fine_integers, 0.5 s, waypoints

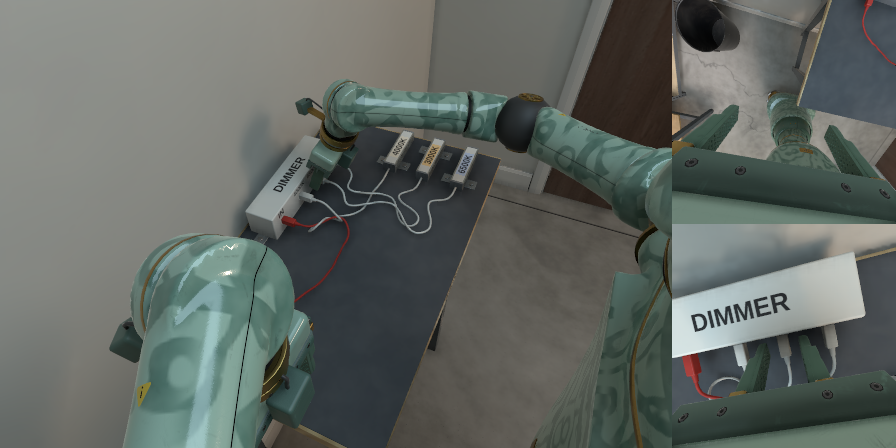R 652 -354 42, 36 0 -93, -1 -100 0, 38. L 416 161 293, 1 0 -100, 0 -100 0, 110. Base. Camera 272 256 743, 32 -56 -77, -90 -43 -7
65206,-35421,4207,-30880,187,-5727,3779,41559,16073,29336,31385,69,83,11000,0,0,0

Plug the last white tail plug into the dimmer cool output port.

64564,-35503,6022,-30882,180,-5698,3773,41558,16067,29331,31384,70,92,11000,0,0,0
